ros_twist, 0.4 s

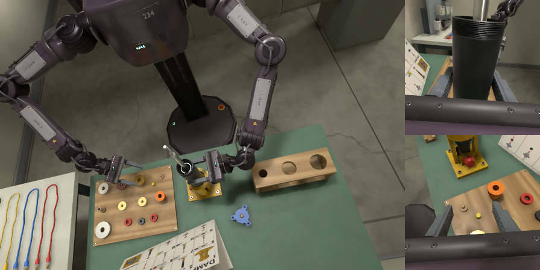R 456 -267 839, 31 68 -66, 91 -42 0, 65. L 548 -26 930, -9 -99 -10, -100 10 0, 60. Base. Camera 816 132 1745, -44 -8 -89, 25 95 -21

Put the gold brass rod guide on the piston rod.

right_twist: {linear: {x: -0.034, y: -0.091, z: -0.129}, angular: {x: -0.02, y: 0.00, z: -0.01}}
right_gripper: {position: 0.065}
left_twist: {linear: {x: 0.000, y: -0.001, z: 0.000}, angular: {x: 0.00, y: 0.00, z: 0.00}}
left_gripper: {position: 0.050}
cmd_vel: {linear: {x: 0.000, y: 0.000}, angular: {z: 0.000}}
